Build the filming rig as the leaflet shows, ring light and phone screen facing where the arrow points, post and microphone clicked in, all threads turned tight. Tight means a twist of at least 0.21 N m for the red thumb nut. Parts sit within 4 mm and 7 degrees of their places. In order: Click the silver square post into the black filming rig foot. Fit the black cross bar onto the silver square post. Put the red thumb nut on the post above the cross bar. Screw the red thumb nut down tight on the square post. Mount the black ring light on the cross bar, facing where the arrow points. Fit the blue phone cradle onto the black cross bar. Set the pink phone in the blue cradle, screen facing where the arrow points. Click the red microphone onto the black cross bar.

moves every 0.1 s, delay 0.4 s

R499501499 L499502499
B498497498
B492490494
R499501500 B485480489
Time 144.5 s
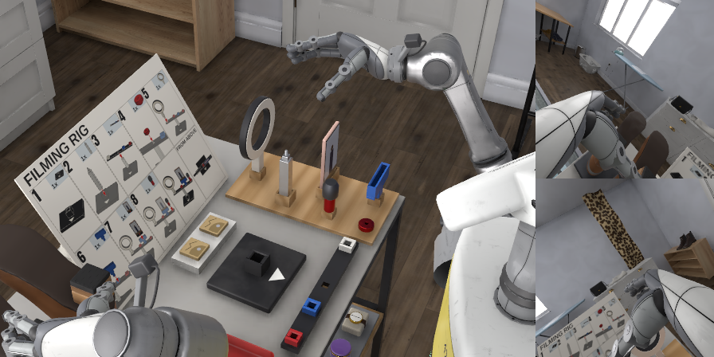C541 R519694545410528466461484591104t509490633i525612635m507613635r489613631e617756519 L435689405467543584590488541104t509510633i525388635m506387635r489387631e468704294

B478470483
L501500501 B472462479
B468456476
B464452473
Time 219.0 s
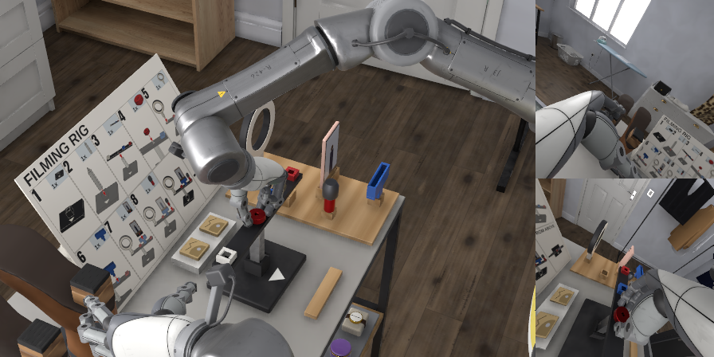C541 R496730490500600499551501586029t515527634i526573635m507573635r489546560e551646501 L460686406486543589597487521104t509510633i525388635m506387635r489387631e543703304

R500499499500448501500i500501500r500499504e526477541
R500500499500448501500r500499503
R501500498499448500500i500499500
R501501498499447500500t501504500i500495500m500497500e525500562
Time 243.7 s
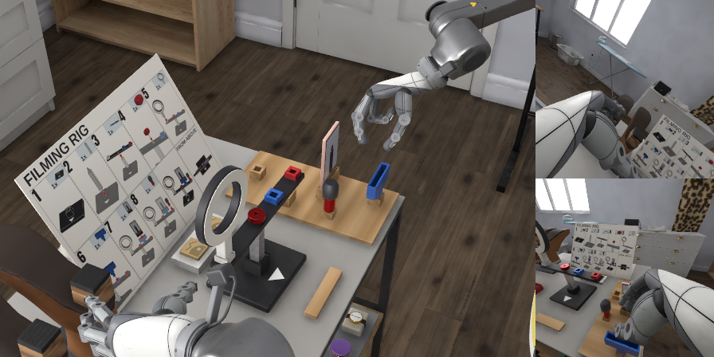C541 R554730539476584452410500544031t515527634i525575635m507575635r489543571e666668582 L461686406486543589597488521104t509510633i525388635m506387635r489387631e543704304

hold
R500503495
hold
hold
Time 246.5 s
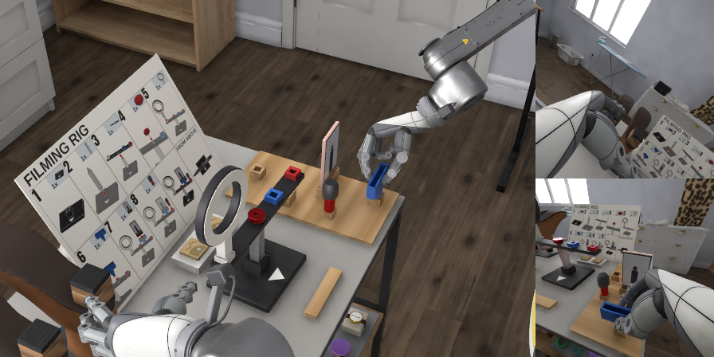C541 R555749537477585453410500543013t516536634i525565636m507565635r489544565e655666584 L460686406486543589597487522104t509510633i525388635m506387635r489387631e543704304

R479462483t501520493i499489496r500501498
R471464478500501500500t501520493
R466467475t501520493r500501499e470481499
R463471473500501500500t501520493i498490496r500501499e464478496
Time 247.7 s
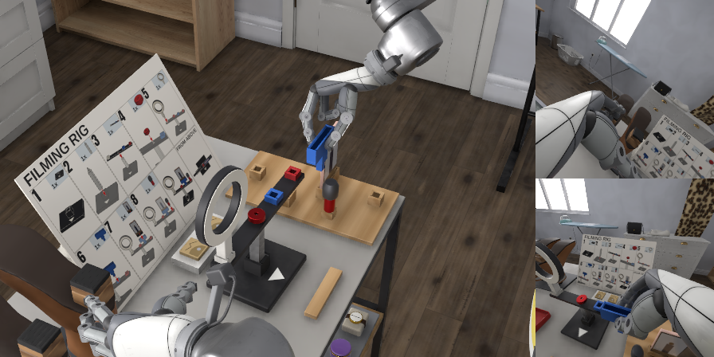C541 R520711515476586454412501547013t516536634i526564635m507564635r489546560e617644575 L460686406486543589597487522104t509510633i525388635m506387635r489387631e543703304

R483509488500501501500t501520493
R489510492t501520493
R495510496t501520493
R499507498t501520493
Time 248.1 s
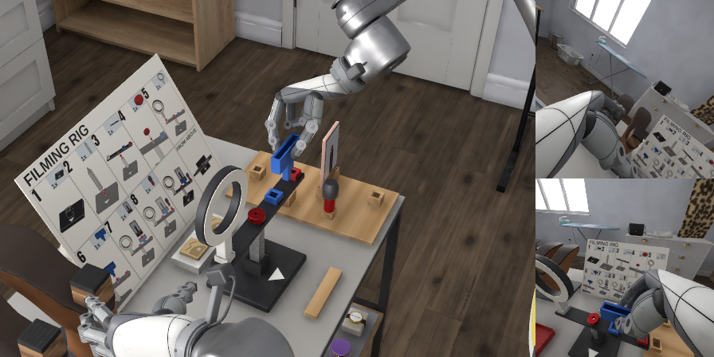C541 R507710506475585454412500548013t516536634i526564635m507564635r489546560e602640568 L460686406486543589597487522104t509510633i525388635m506387635r489387631e543703304

Rt501520493
Rt501520493
Rt501520493
Rt501520493
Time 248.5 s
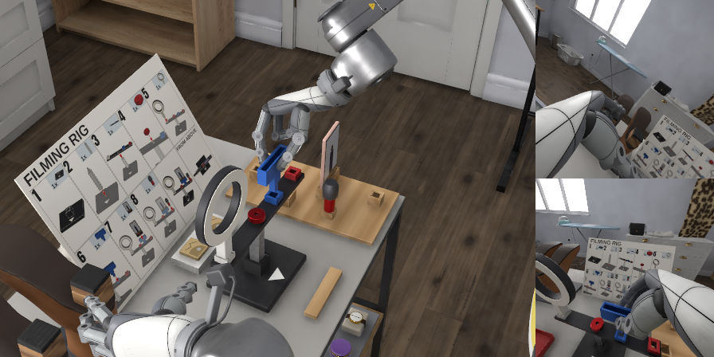C541 R503714505474585454413500549013t516536634i526564635m507564635r489546560e597641566 L460686406486543589597487522104t509510633i525388635m506387635r489387631e543703304

R501503498501500500500t501520493
R502505497502500500500t501520493
R502505497t500520493
R501505498501500500500t500520493
R500505498t500520493
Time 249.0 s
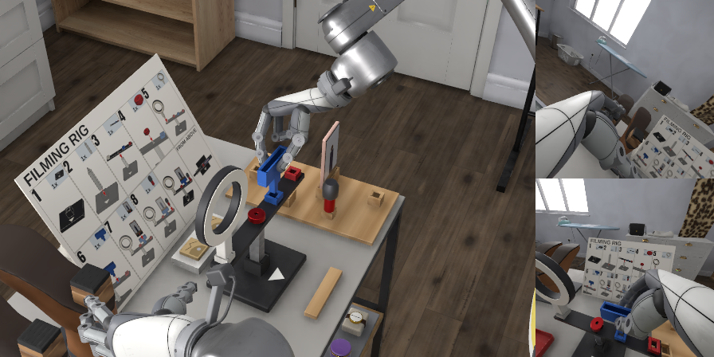C541 R503714505474585455413499549013t516536634i526564635m507564635r489546560e597641566 L460686406486543589597487522104t509510633i525388635m506387635r489387631e543703304

R500505498t500520493
R500505498t500520493
R501505498t500520493
R501505498t500520493
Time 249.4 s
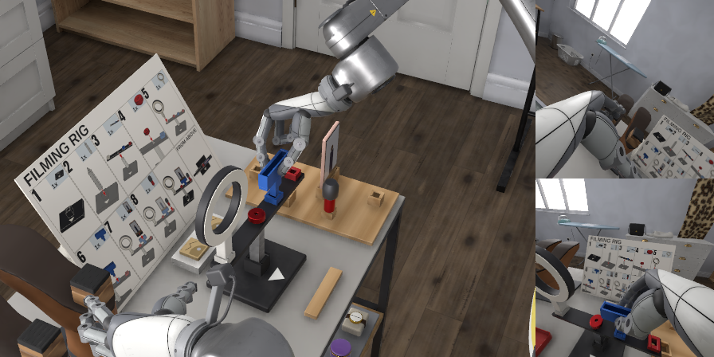C541 R504716505474586456413499549013t516536634i526564635m507564635r489546560e596641566 L460686406486543589597487521104t509510633i525388635m506387635r489387631e543703304

R501506498t500520493
R500506498t500520493
R500505499t500520493
R501505499t500520493
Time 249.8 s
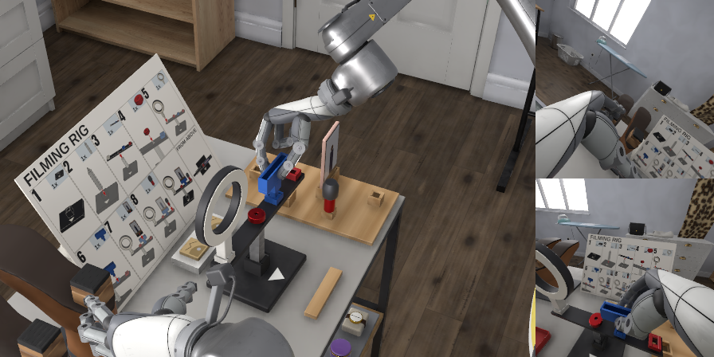C541 R504718504474586456413499549013t516536634i526564635m507564635r489546560e595642566 L460686406486543589597487521104t509510633i525388635m506387635r489387631e543703304

R501505498t500520493
Rt500520493
Rt500520493
Rt500520493
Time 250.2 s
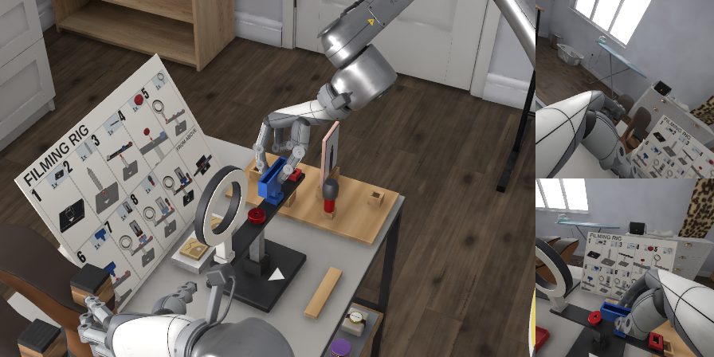C541 R504720505474586456413499549013t516536634i526564635m507564635r489546560e594643566 L460686406486543589597487521104t509510633i525388635m506387635r489387631e543703304

Rt500520493
Rt500515496i499492498m500493497
Rt500505499i500497499m500497499
Rt500499500i500501500m500501500
hold
Ri500501500m500501500
Rt500500499i500501500m500501500
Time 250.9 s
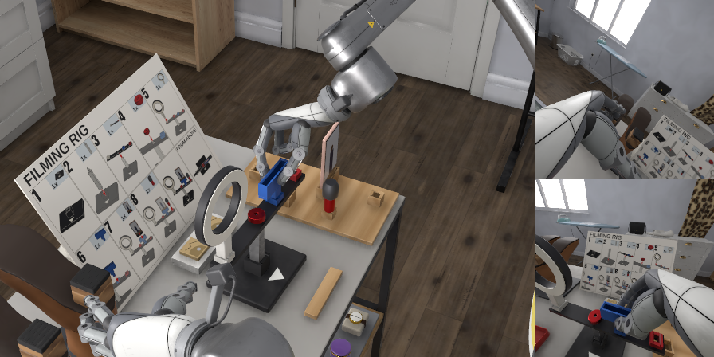C541 R504721504474586456413499549013t516536634i526564635m507564635r489546560e594643566 L460686406486543589597487521104t509510633i525388635m506387635r489387631e543703304

Rt500498500i500503500m500503500
Rt499493500i500507500m500507500r500499503
Rt499492500i500507500m500508500r500499506
Rt499495500r500499507
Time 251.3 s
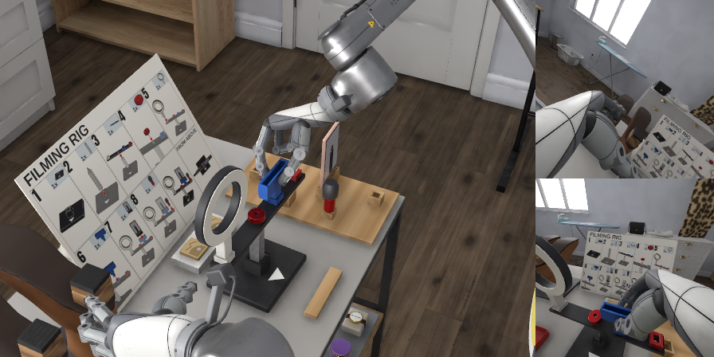C541 R504721504474586456413499549016t516534635i526566635m507566636r489546560e594643566 L460686406486543589597487521104t509510633i525388635m506387635r489387631e543703304

Rr500499506
Rr500499505
Rr500499504
hold
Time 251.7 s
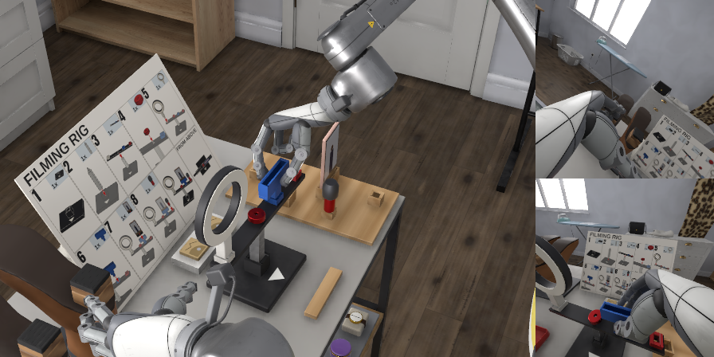C541 R504721504474586456413499549030t515527634i526573635m507574636r489545564e594643566 L460686406486543589597487521104t509510633i525388635m506387635r489387631e543703304

Rr500499501
hold
hold
R502492502
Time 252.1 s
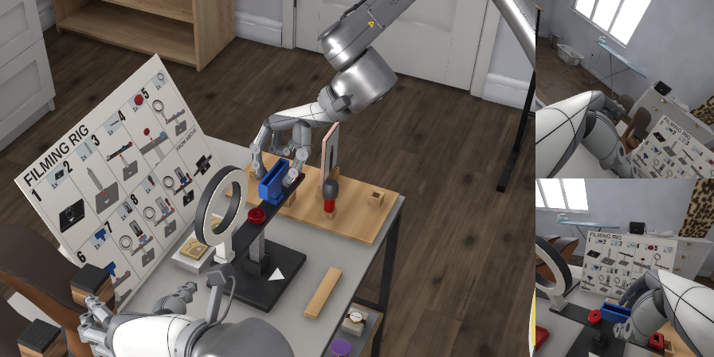C541 R504721504474586456413499549032t515526634i526574635m507575636r489544571e594643566 L460686406486543589597487521104t509510633i525388635m506387635r489387631e543703304

R504483506t500502500i500498500m500497500
R505480515m500498500e532500515
R505481525499499500500t501506499i499497500m500497499e538505520
R506486535t500501500i500499500m500498500
R509493542499499500500t500501500i500499500m500499500
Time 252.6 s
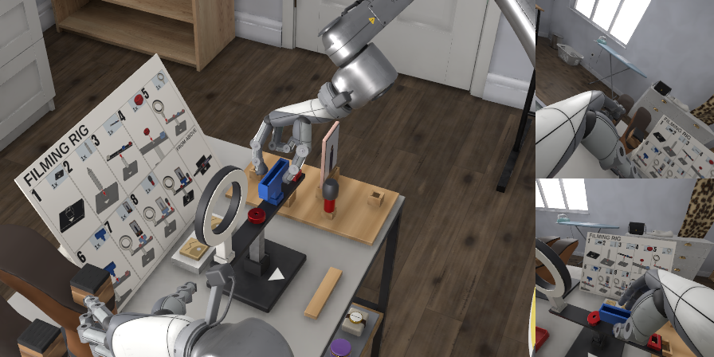C541 R504717506474586456413499549031t515527634i526574635m507574636r489543571e597642567 L460686406486543589597487521104t509510633i525388635m506387635r489387631e543703304

R514499545499498500500t500507499i500496499m500496499r500500499
R518502544499498500500t500501500i500498500m500498500r500500501
R523506542499499500500t500502500m500498500r500500501
R526509538499499500500t500498501m500501501r500500501
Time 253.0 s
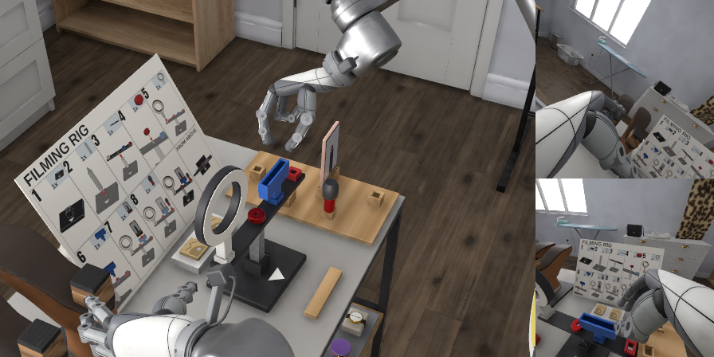C541 R507711521474586455412499548026t515530634i526571635m507571635r489543571e611645574 L460686406486543589597487521104t509510633i525388635m506387635r489387631e543703304

R528510532499498500500e549524513
R529511526498498500500t500499500
R527511520
R525512515
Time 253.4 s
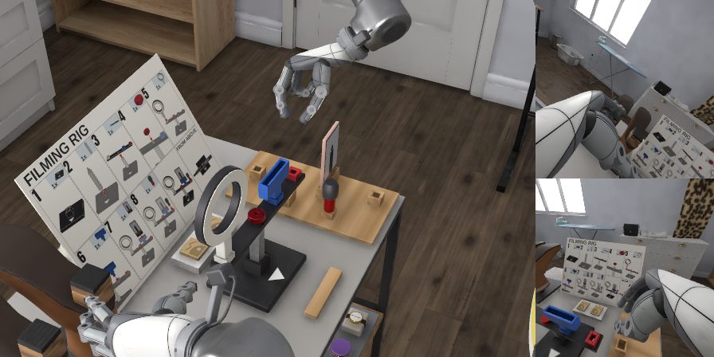C541 R517712541475585453411499546021t516532634i526569635m507569635r489543572e630655583 L461686406486543589597488521104t509510633i525388635m506387635r489387631e543703304

R522511508
R518511504499499500500
R512511500
R506510498
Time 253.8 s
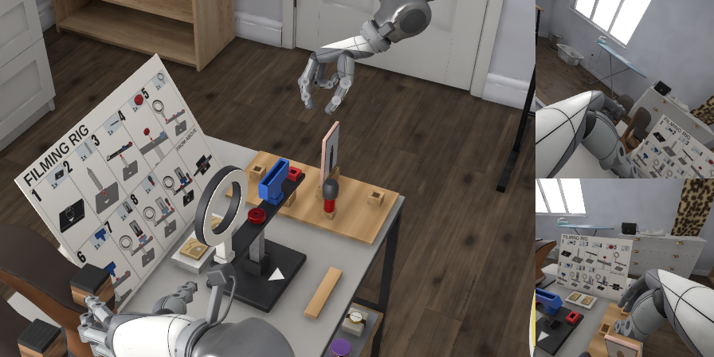C541 R529717552475584452411500545022t515532634i526569635m507570636r489543572e645661585 L461686406486543589597488521104t509510633i525388635m506387635r489387631e543703304

R503506496
hold
hold
hold
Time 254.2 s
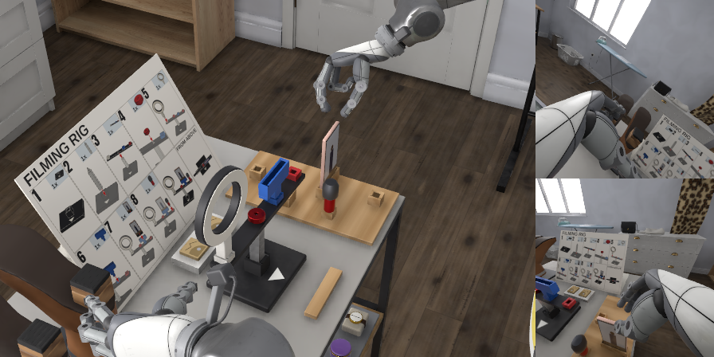C541 R534721554475583451410500544022t515532634i526569635m507570636r489543572e651664585 L461686406486543589597487521104t509510633i525388635m506387635r489387631e543704304

hold
hold
R500500495
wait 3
R499506493
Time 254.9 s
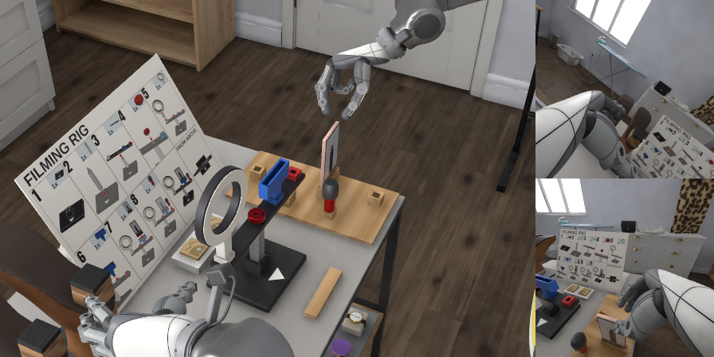C541 R535722554476583451410500544022t515532634i526569635m507570636r489543572e651664585 L460686406486543589597487522104t509510633i525388635m506387635r489387631e543703304

R498512489
R497515487
R497516487
R497516488
R497513489t500501500i500498500m500497500
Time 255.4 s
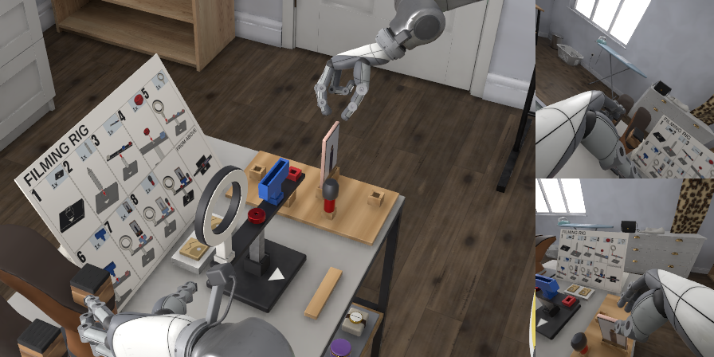C541 R534723553476583451410500544022t515532634i526569635m507570636r489543572e650664585 L461686406486543589597488522104t509510633i525388635m506387635r489387631e543703304

R498510490t501505500i500495500m500494500
R499507491i500495500
Rt501504500i500495500m500494499
Rt501504500i500495500m500494499
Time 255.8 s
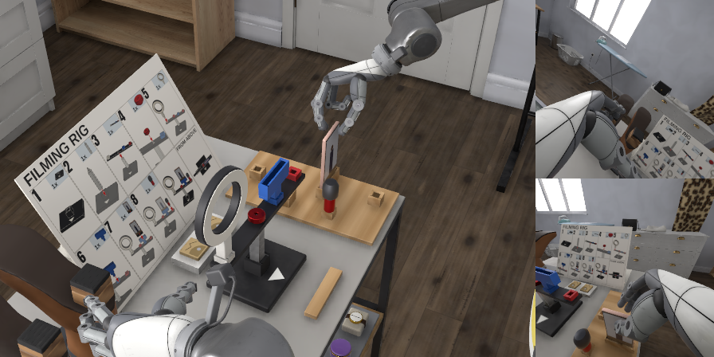C541 R533730549476583450410500544022t515532634i526569635m507570636r489543572e645664586 L460686406486543589597487522104t509510633i525388635m506387635r489387631e543703304

R501501495i500495500m500494500
Rt501504500i500494500m500495500
R501501495500499499500t500499500i500494500m500501500
Rt500505499i499498499m499498499r500500499
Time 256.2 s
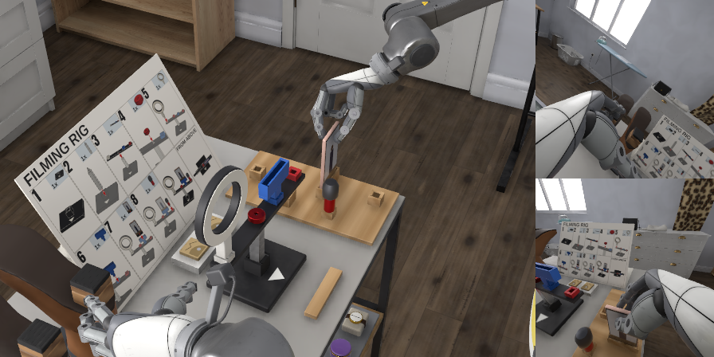C541 R532732548476583451410500544011t516537634i526563636m507563635r489543572e644664586 L460686406486543589597487522104t509510633i525388635m506387635r489387631e543703304

Rt501513496i498496497m499494497r500500497
Rt502521493i498493496m499491496
Rt502520492i498491496m500491495r500500497
Rt502520492i498490496m499490495r500500497
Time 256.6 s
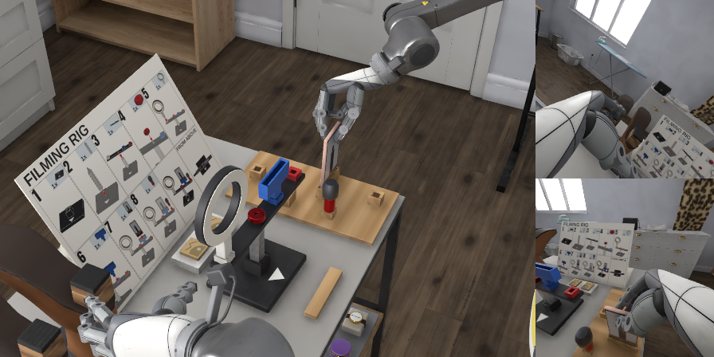C541 R532732548476583450410500544006t516537635i526559636m507559636r489543572e644664586 L460686406486543589597487522104t509510633i525388635m506387635r489387631e543703304

Rt502519493r500500497
Rt502519493r500500497
Rt502519493r500501497
R501501496t502519493r500501497
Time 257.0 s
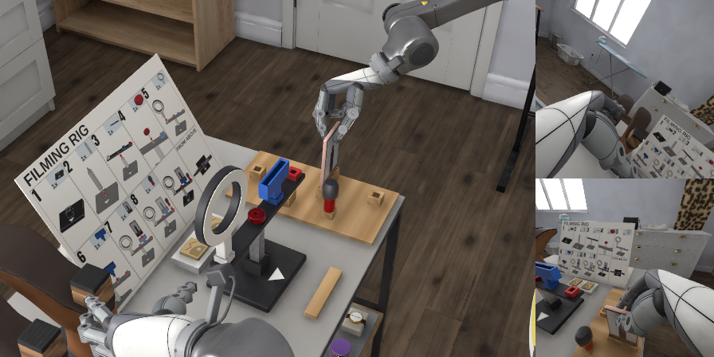C541 R532732548477584450410501544003t517540634i526559635m507559635r489543568e644664586 L460686406486543589597487522104t509510633i525388635m506387635r489387631e543703304

Rt501519493r500501497
Rt501519493r500501497
Rt501519493
Rt501519493r500501499
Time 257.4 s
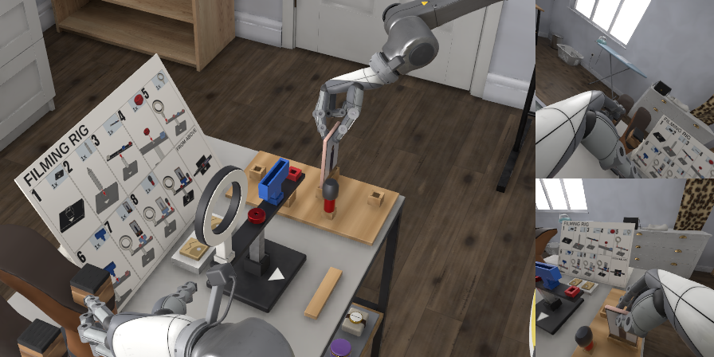C541 R532732548476584450410500543003t517539634i526559635m506559635r489544564e644664586 L460686406486543589597487522104t509510633i525388635m506387635r489387631e543703304

R500496495t501519493r500502499
R500489496t501519493
R501480496t501519493
R501471496501501500500t501519493
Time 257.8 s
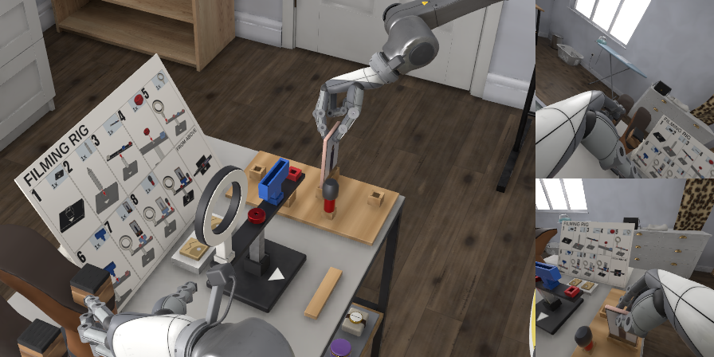C541 R532732548476584450410500543003t517539634i526559635m506559635r489545561e644664586 L460686406486543589597487522104t509510633i525388635m506387635r489387631e543703304

R499464494t501519493e513496497
R497459491t501519493e509494496
R494455487500500500500t500519493
R491454482500501500500t500519493
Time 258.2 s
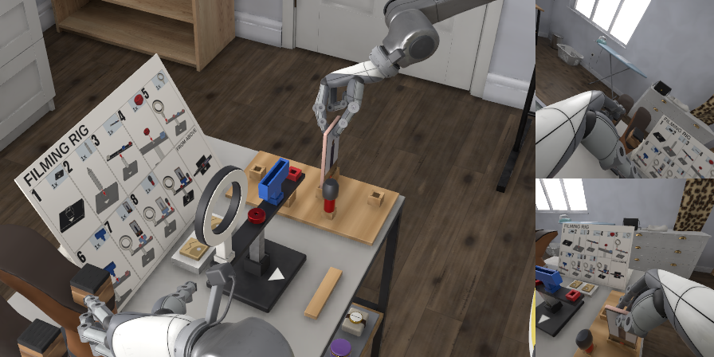C541 R532726549476584451410500544003t517539634i526559635m506558635r489547560e646663585 L460686406486543589597487521104t509510633i525388635m506387635r489387631e543703304

R488456477t500519493
R486458474t500519493
R483461471500501500500t500519493
R481464468t500519493e482483493
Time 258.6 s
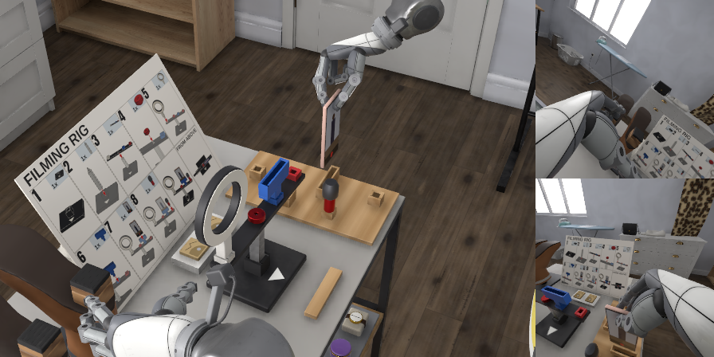C541 R530707546475584451411500545003t517539634i526559635m506558635r489547560e645658583 L460686406486543589597487522104t509510633i525388635m506387635r489387631e543704304

R480468465t500519493
R479472462500501500500t500519493
R478480462t500519493
R478487463500501501500t500519493
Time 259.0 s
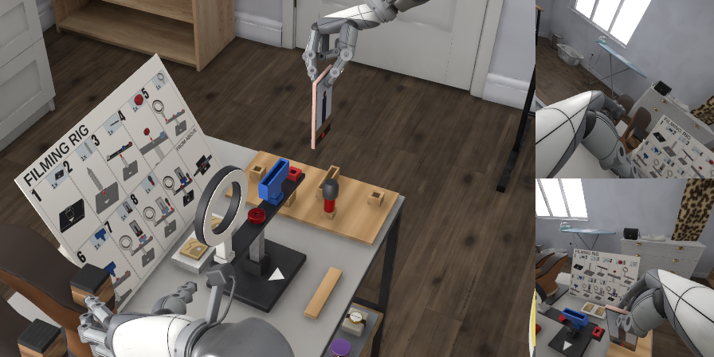C541 R523689535475584452411500546003t517539634i526559635m506558635r489547560e634649580 L460686406486543589597487522104t509510633i525388635m506387635r489387631e543704304

R480494466t499519493e482490490
R483500469t499519493e486492491
R487504474t499519493
R489508480t499519493
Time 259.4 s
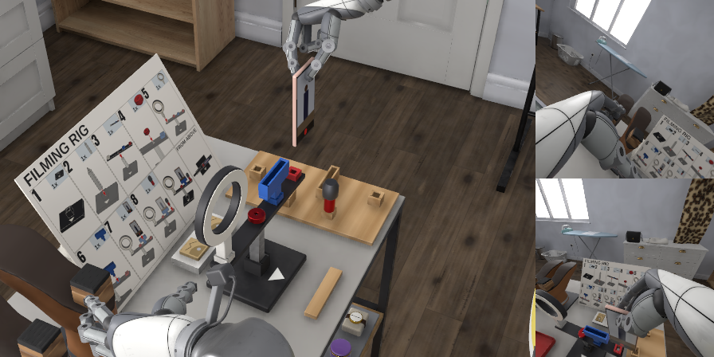C541 R514679521475584452412501547003t517539634i526559635m506558635r489547560e622641574 L460686406486543589597487522104t509510633i525388635m506387635r489387631e543703304

R493510486t499519493
R496510491t499519493
R499507495t499519493
Rt499519493
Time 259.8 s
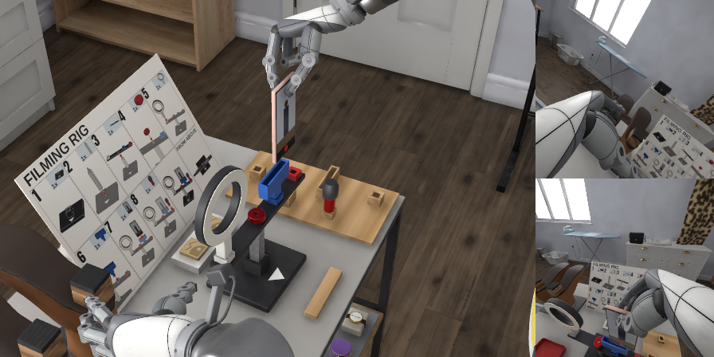C541 R506678508474584452412500547003t517539634i526559635m506558635r489547560e611634567 L460686406486543589597487522104t509510633i525388635m506387635r489387631e543703304

R501501498500501500500t499519493
Rt499519493
Rt499519493
Rt498519493
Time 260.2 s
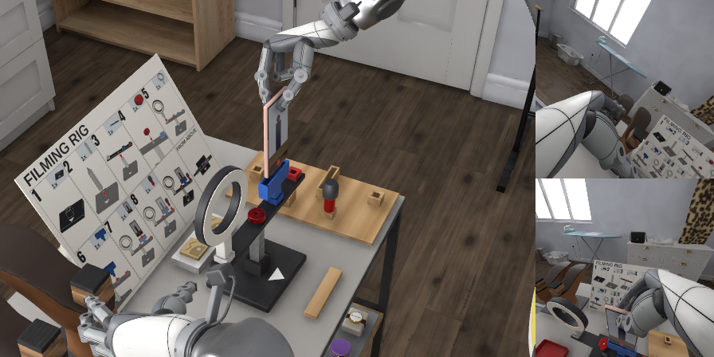C541 R504682505474584452412500548003t517539634i526559635m506558635r489547560e607634565 L460686406486543589597487521104t509510633i525388635m506387635r489387631e543703304

R500501498500499500500t498519493
R499503497500498501500t498519493
R499505497500498502500t498519493
R500505498t498519493
